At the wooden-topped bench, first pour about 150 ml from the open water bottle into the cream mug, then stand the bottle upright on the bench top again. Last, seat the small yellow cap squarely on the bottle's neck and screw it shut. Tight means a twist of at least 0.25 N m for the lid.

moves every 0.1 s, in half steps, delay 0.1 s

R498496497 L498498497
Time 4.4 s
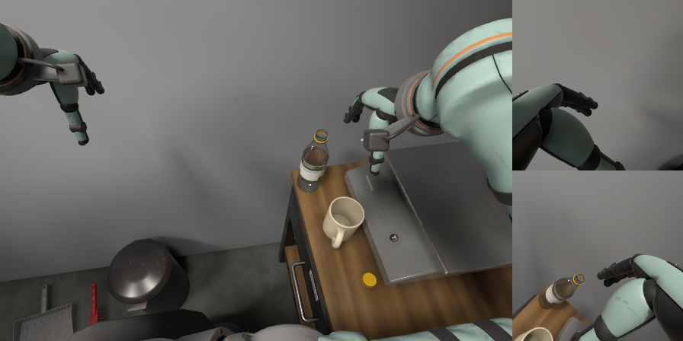C556 R541580317500600500486500599081t513490603i518589604m503590605e584580250 L443570323500600500514500401081t513510603i518411604m503410605e373524279

R498498497
Re501496497 L499500498e502496503
R499498498e502490492 Le500490504
Re503484486 L498498497e500484504
R498500497e503482486 Le500480504
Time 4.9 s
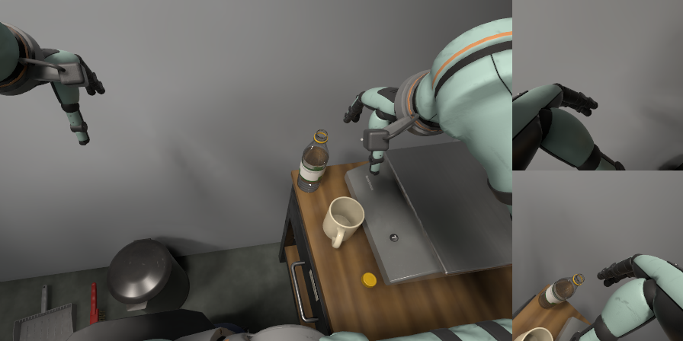C556 R541580317500600500486500599081t513490603i518589604m503590605e584579249 L443570323500600500514500401081t513510603i518411604m503410605e373523279

Re503482486 Le502478506
Re502480484 Le503476505
Re502480484 Le503478505
R498496497e501482487 L497498499e502480506
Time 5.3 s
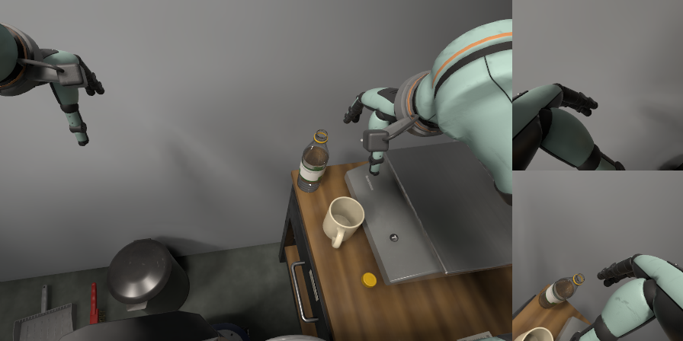C556 R541580317500600500486500599081t513490603i518589604m503590605e585575246 L443570322500600500514500401081t513510603i518411604m503410605e374517280

Re502484489 Le502482506
Re502486492 L498496497e502484503
R498496497e501492494 Le502490503
Re501496497
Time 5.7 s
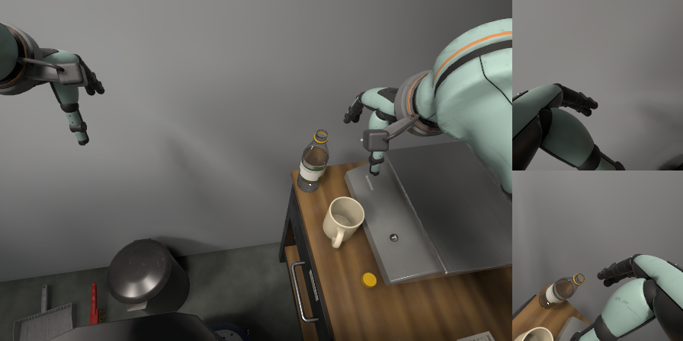C556 R541580317500600500486500599081t513490603i518589604m503590605e585571243 L443570323500600500514500401081t513510603i518411604m503410605e374513281

hold
hold
hold
hold
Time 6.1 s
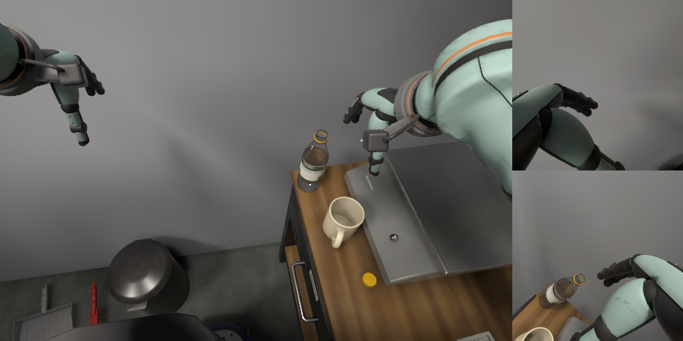C556 R541580317500600500486500599081t513490603i518589604m503590605e585570243 L443570323500600500514500401081t513510603i518411604m503410605e374513281

hold
Re499486491
Re501472483
Re500462478
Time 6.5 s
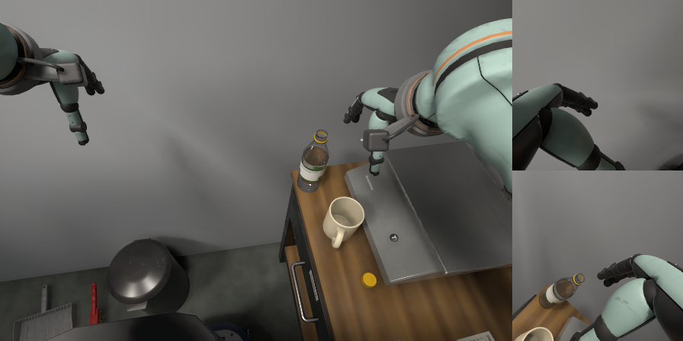C556 R541580317500600500486500599081t513490603i518589604m503590605e586569242 L443570323500600500514500401081t513510603i518411604m503410605e374512281

Re499460477
Re498458478
Re497462481
R499496498e496466483
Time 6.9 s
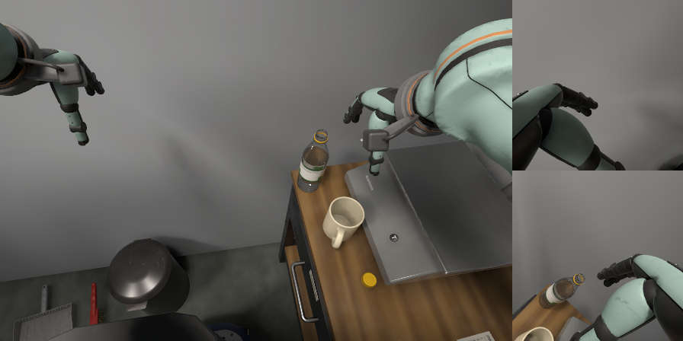C556 R541580317500600500486500599081t513490603i518589604m503590605e585558236 L443570323500600500514500401081t513510603i518411604m503410605e374512281

R497500499507500507500e500496481
R494504502515500516500
R495510503521500522500
R493514504527502528500
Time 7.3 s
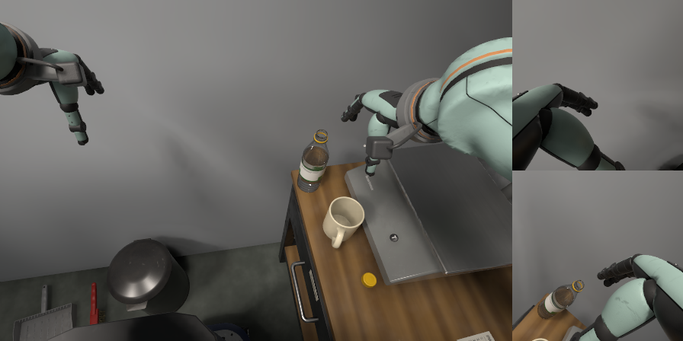C556 R540582318490599509487489599081t513490603i518589604m503590605e585562231 L443570323500600500514500401081t513510603i518411604m503410605e374513281

R492518505532502534500
R491520508535502537500
R489520509537502538500
R488520508537502538500
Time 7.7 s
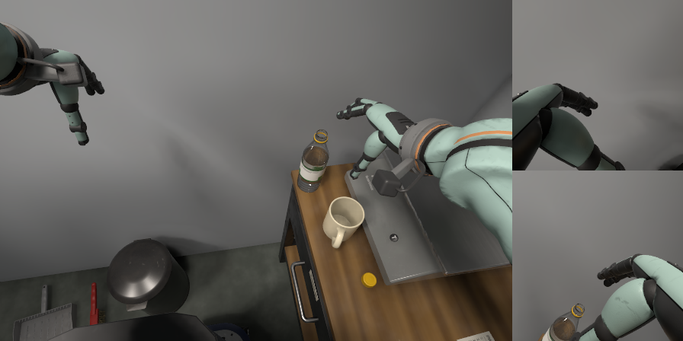C556 R538586321468589531493465594081t513490603i518589604m503590605e584576224 L443570322500600500514500401081t513510603i518411604m503410605e374513281

R490522506535502539500
R490522506534500538500
R490518506529500538500
R493518504524502541500
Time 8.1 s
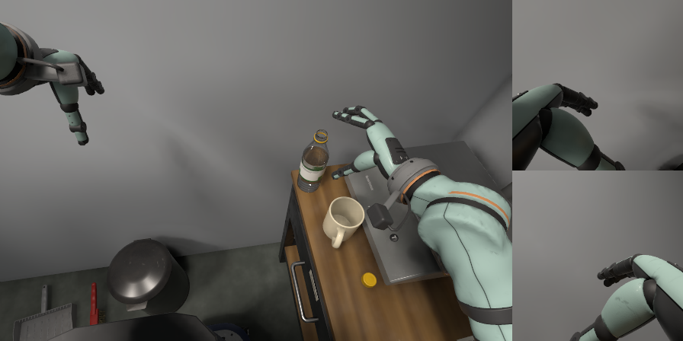C556 R535590323445565552508442581081t513490603i518589604m503590605e575601217 L443570322500600500514500401081t513510603i518411604m503410605e374513281

R497516499518500543500
R501514497514498544500
R503510493509498544500
R503508491503496546500
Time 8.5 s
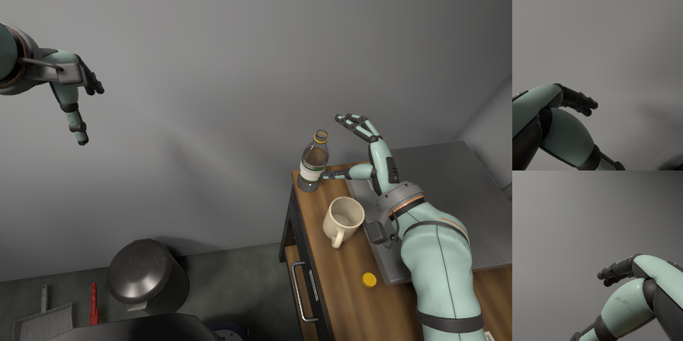C556 R534593324428537559528438573081t513490603i518589604m503590605e562618214 L443570323500600500514500401081t513510603i518411604m503410605e374513281

R505508490498494549500
R507506486495492548500
R506504484491492546500
R505506485490496544500
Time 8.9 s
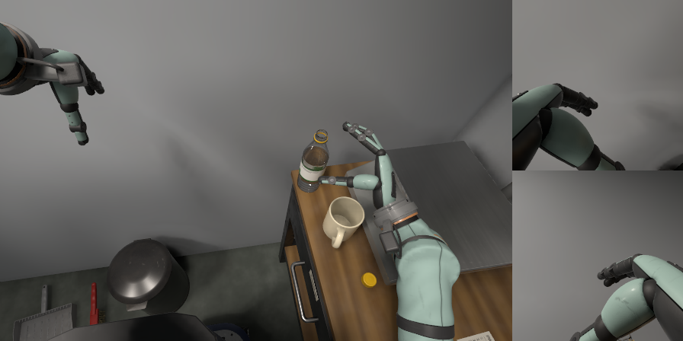C556 R536595321416506554546456577081t513490603i518589604m503590605e550628213 L443570323500600500514500401081t513510603i518411604m503410605e374513281

R500512488490502540500
R493516493488508534500
R483522496488514526500
R478528500488520522500
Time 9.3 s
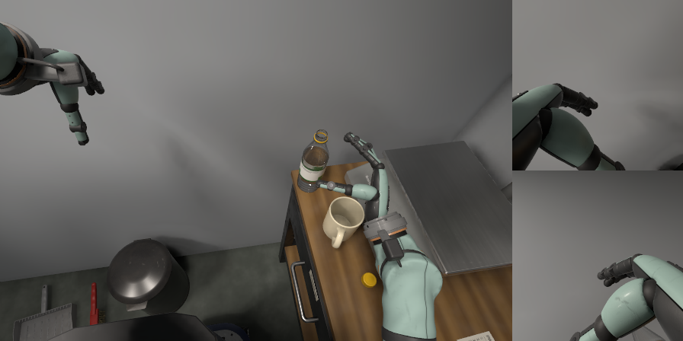C556 R535599320420489559560476576081t513490603i518589604m503590605e544629207 L443570322500600500514500401081t513510603i518411604m503410605e374513281

R474530505486526516500
R469528508488530510500
R464534507489536505500
R463546509484544501500
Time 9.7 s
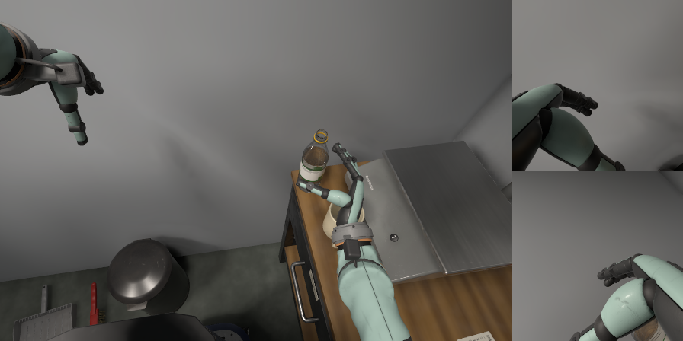C556 R530605322434487574575487565081t513490603i518589604m503590605e555620204 L443570322500600500514500401081t513510603i518411604m503410605e374513281

R463550517482550497500
R460548519482550497500
R463544517484548498500
R470542517487548499500
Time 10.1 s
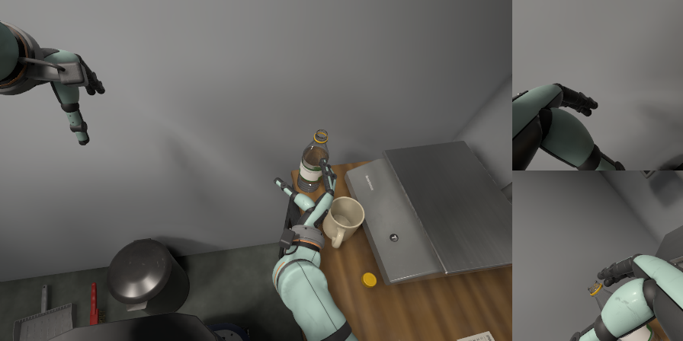C556 R523616327465498594594493535081t513490603i518589604m503590605e551627212 L443570323500600500514500401081t513510603i518411604m503410605e374513281

R479540516490550499500e371560535
R485538517493550500500e394542549
R492536517498550501500e417528560
R496534517501552502500e431520566
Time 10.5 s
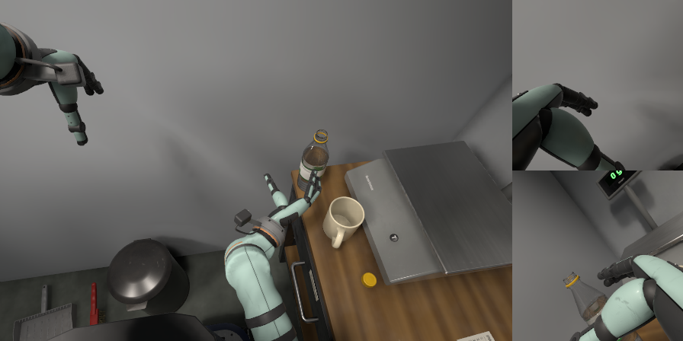C556 R520626331502504600600494498081t513490603i518589604m503590605e524641221 L443570322500600500514500401081t513510603i518411604m503410605e374513281

R503530515502550503500e443514570
R507526515505548504500e455508571
R508522512504544502500e462504567
R509520511504538502500e467500559
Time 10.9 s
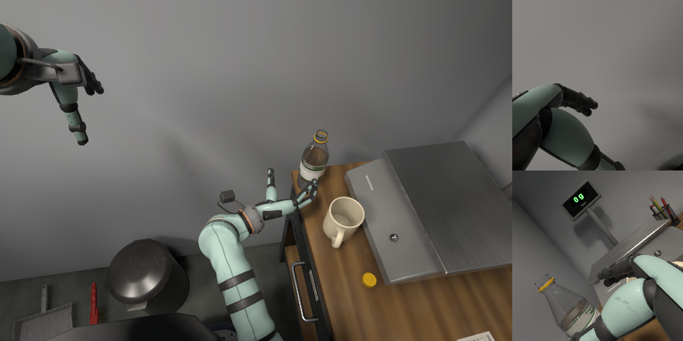C556 R522633335538502592592497462081t513490603i518589604m503590605e512644236 L443570323500600500514500401081t513510603i518411604m503410605e374512281

R508518509504532502500e474498555
R507514507504528502500e482494550
R506510506502522503500e485494540
R503506505501518502500e487494532
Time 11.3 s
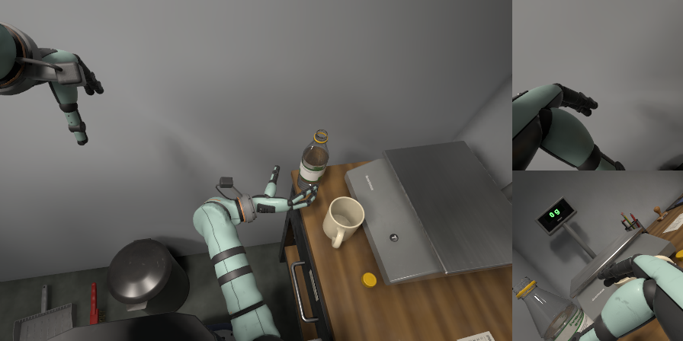C556 R524637337559500581581499441081t513490603i518589604m503590605e506644247 L443570323500600500514500401081t513510603i518411604m503410605e374512281

R502504503500512500500
hold
R501496497
hold
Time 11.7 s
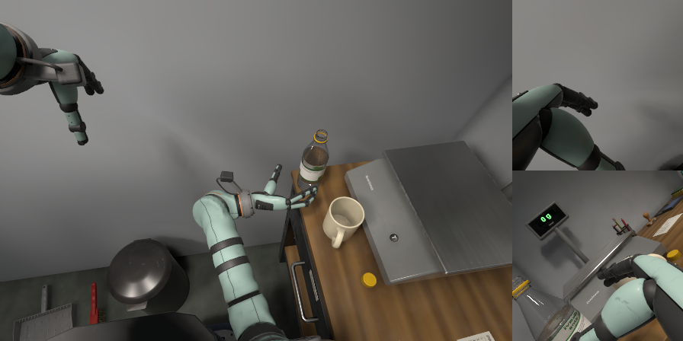C556 R525638337564500577577500436081t513490603i518589604m503590605e504643252 L443570323500600500514500401081t513510603i518411604m503410605e374512281

hold
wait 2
R500494496
hold
hold
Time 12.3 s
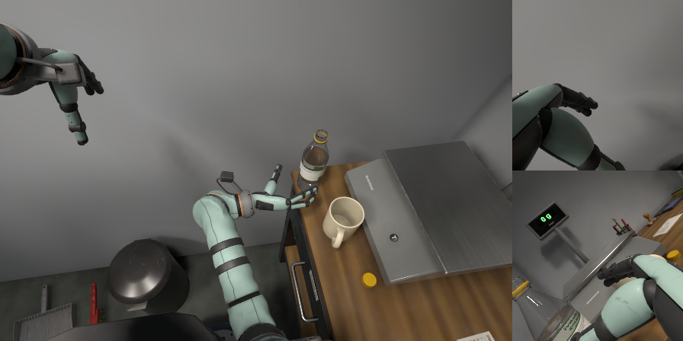C556 R525638337564500577577500436081t513490603i518589604m503590605e504643252 L443570323500600500514500401081t513510603i518411604m503410605e374512281

hold
R508506509e521498518
R516518521e537496531
R525526532e537492538
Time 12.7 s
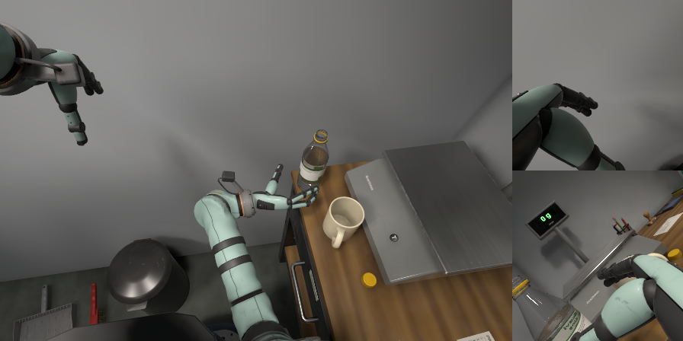C556 R526639338564499577577500436081t513490603i518589604m503590605e506643253 L443570322500600500514500401081t513510603i518411604m503410605e374512281

R531530537
R533524541
R534516542
R532508539499498503500e534484545
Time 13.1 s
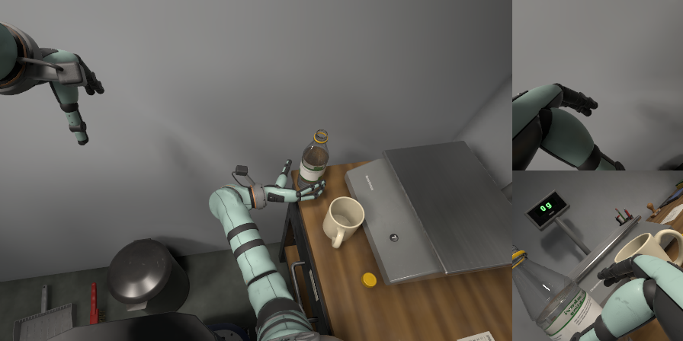C556 R533645347564499576576499436081t513490603i518589604m503590605e513641262 L443570323500600500514500401081t513510603i518411604m503410605e374512281

R532502534e531482542
R528498529e519484533
R521498525e512488526
R514498517500500500500
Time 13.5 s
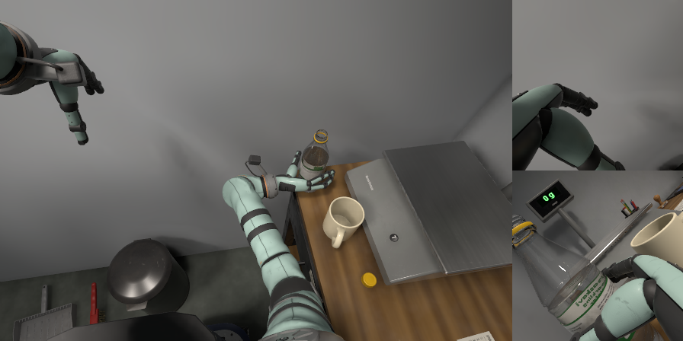C556 R539647355564500577577500436081t513490603i518589604m503590605e519637270 L443570323500600500514500401081t513510603i518411604m503410605e374512281

R509496511
R505494504
hold
hold
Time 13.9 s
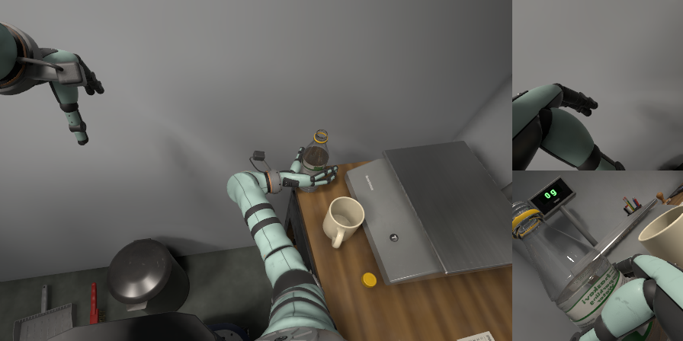C556 R541647357564500577577500436081t513490603i518589604m503590605e520636273 L443570323500600500514500401081t513510603i518411604m503410605e374512281

hold
Rt500505501i500495501m500495500
hold
Ri500495501m500495500
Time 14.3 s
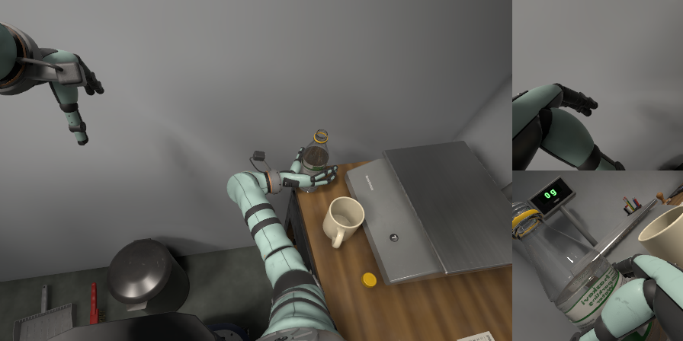C556 R541647357564500577577500436080t513493604i518585605m503586605e520636273 L443570323500600500514500401081t513510603i518411604m503410605e374512281

Rt500506500i500495500m500495500
Rt500506500i500495500m500495500
Rt500506500i500496500m500495500
Rt500506500i500496500m500495500
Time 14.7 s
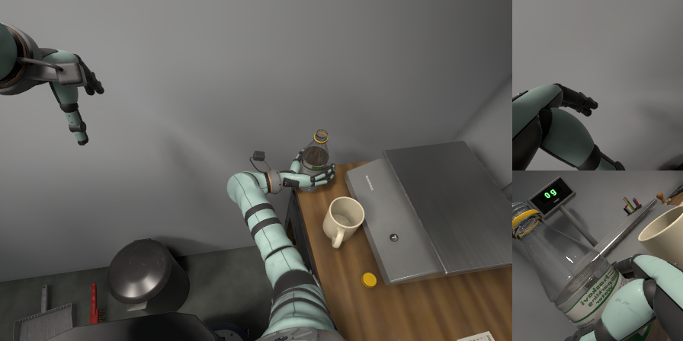C556 R541647357564500577577500436069t513499604i518579605m503581605e520636273 L443570323500600500514500401081t513510603i518411604m503410605e374512281

Rt500506500i500496500m500495500
Rt499500500i500496500m500495500
Rt500498500i500496500m500495500
Rt500498500i500496500m500495500
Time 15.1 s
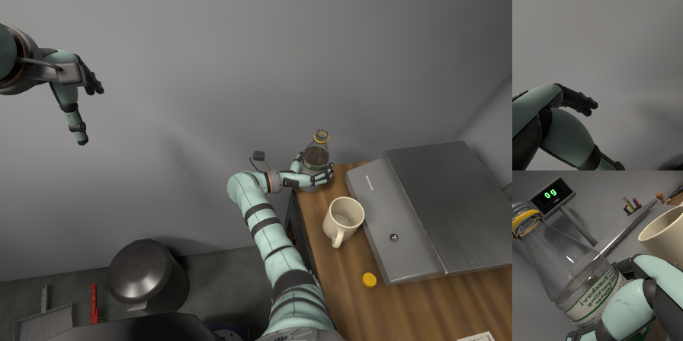C556 R541647357564500577577500436060t513502604i518574605m504574605e520636273 L443570323500600500514500401081t513510603i518411604m503410605e374512281

Ri500496500m500495500
Ri500496500m500495500
Ri500496500m500495500
Ri500495500m500495500
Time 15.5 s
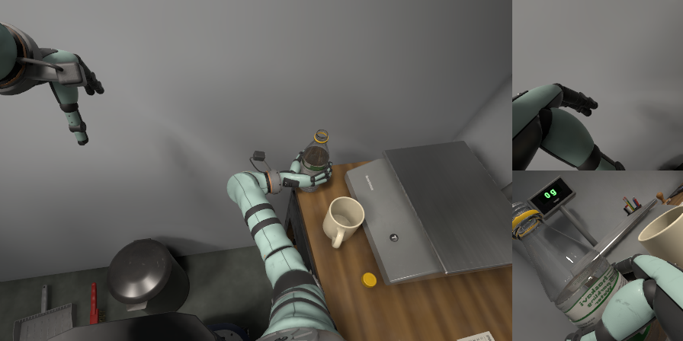C556 R541647357564500577577500436056t513501604i518570605m504569605e520636273 L443570323500600500514500401081t513510603i518411604m503410605e374512281

Ri500501500m500495500
Rm500495500
Rt500508501i500496500m500499500
Rt501519500i500488499m500496499
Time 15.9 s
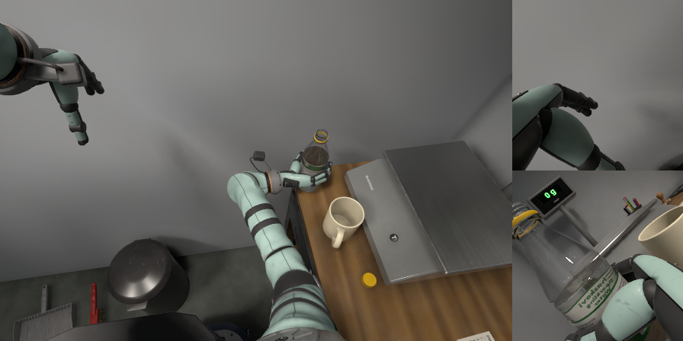C556 R541647357564500577577500436054t513501604i518570605m504565606e520636273 L443570322500600500514500401081t513510603i518411604m503410605e374512281

Rt501529497i500482497m500493497
Rt501527497i500483497m500490497
Rt501526495i499480496m500486496
Rt501522496
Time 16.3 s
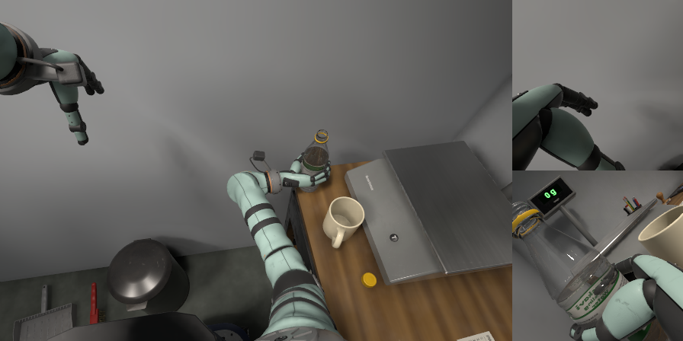C556 R541647357564500577577500436039t513512604i518564605m503564605e520636273 L443570323500600500514500401081t513510603i518411604m503410605e374512281

hold
hold
R499480498504500502500
R499466498509500506500
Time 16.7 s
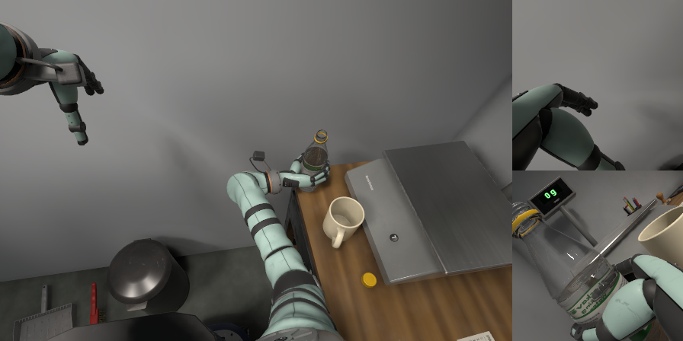C556 R541646357564500577577501436037t512512604i517562605m503562605e520636273 L443570323500600500514500401081t513510603i518411604m503410605e374512281

R498468497515500509500
R498476494521500510500
R497484492526500514500
R496492491530500517500
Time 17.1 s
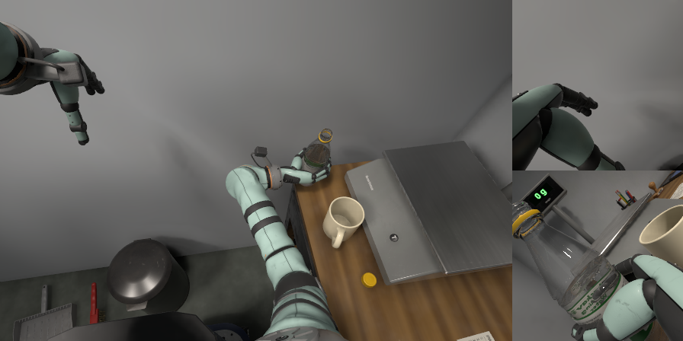C556 R541641357564494576576518437037t512512604i517562605m503562605e521636272 L443570323500600500514500401081t513510603i518411604m503410605e374512281

R499496491531500518500
R499494491531500518500
R498494489531500518500
R496496491531500518500e513496501
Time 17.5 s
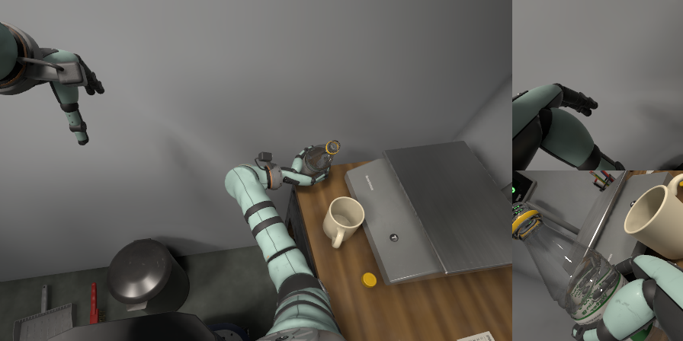C556 R541641355565486574573539443037t512512604i517562605m503562605e522636271 L443570323500600500514500401081t513510603i518411604m503410605e374512281

R496496491531502518500e514494503
R499496491531502518500
R499498491531500518500
R496498491531500518500t504522496
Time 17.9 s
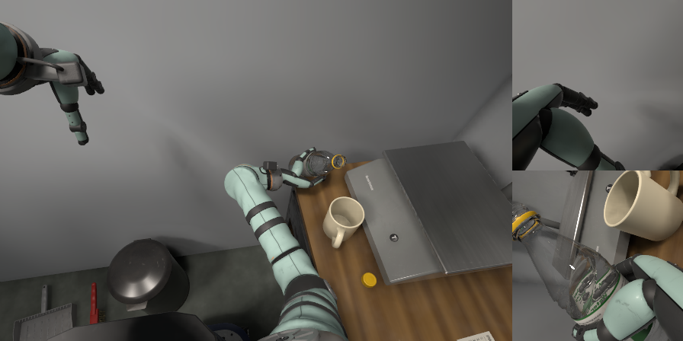C556 R541641353568478569565560455037t511512604i517562605m503562605e525636271 L443570323500600500514500401081t513510603i518411604m503410605e374512281

R496500491531500518500
R496500491528500518500
R497500492524500515500
R498498494523500514500
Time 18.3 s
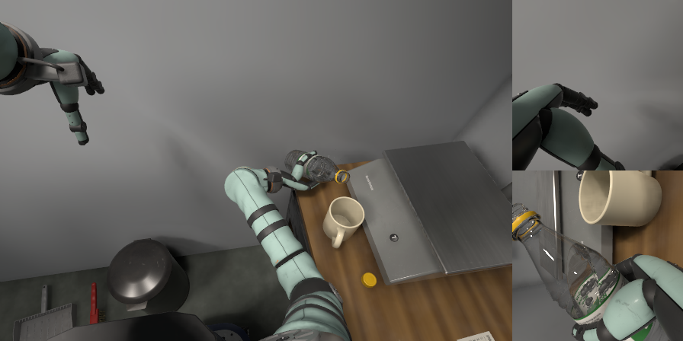C556 R541642352572472564556577470037t512513604i517562605m503562605e527636269 L443570323500600500514500401081t513510603i518411604m503410605e374512281

R498498494522500512500
R498498497519500511500
R499498498515500509500
R499498498513500509500
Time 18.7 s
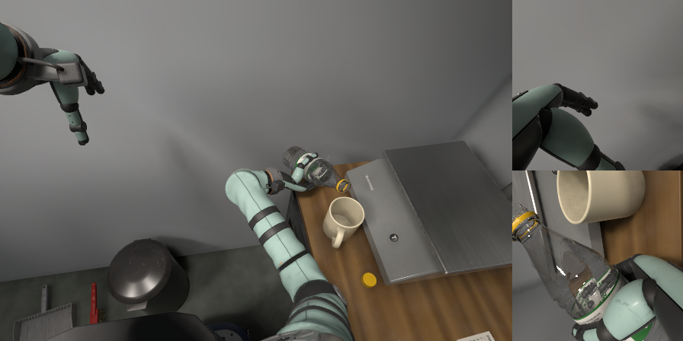C556 R541643351574469559549586484037t512513604i517562605m503562605e529636268 L443570323500600500514500401081t513510603i518411604m503410605e374512281

R498498497512500507500
R498498497508500505500
R499496498504500502500
hold
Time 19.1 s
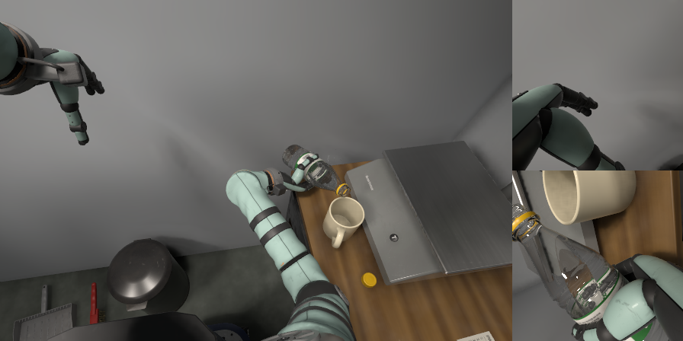C556 R541643351576468557546588489037t512513604i517562605m503562605e530635268 L443570323500600500514500401081t513510603i518411604m503410605e374512281

hold
hold
hold
hold
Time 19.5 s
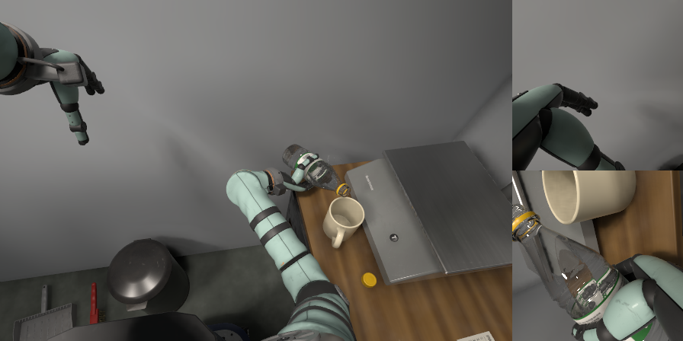C556 R541643351576468557546588489037t512513604i517562605m503562605e530635268 L443570323500600500514500401081t513510603i518411604m503410605e374512281

R498494497
hold
R498494497
hold
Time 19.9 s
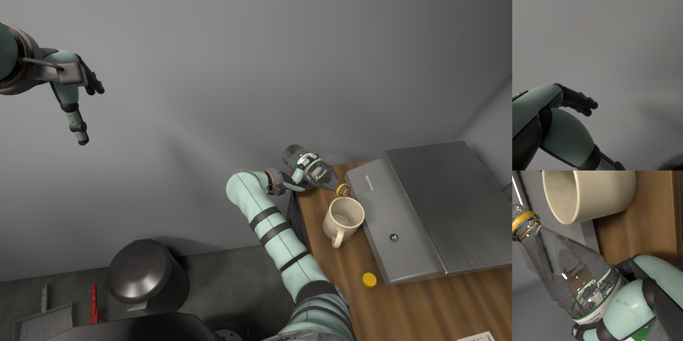C556 R541643351576468557546588489037t512513604i517562605m503562605e530635268 L443570323500600500514500401081t513510603i518411604m503410605e374512281

hold
R499494498509504503500
R499492498517506508500
R499490498517504508500t505521496e504496509
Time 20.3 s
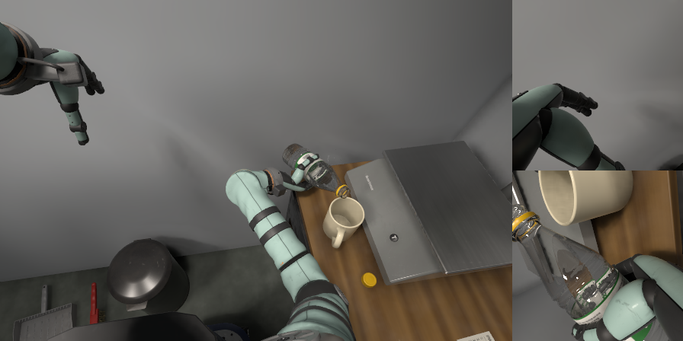C556 R541643351578467553543590493037t512513604i517562605m503562605e529635268 L443570323500600500514500401081t513510603i518411604m503410605e374512281

R497490499514502507500t503526494i500481495m501488497e507494507
R497490499512500507500
R499488498510500505500
R499488498510500505500
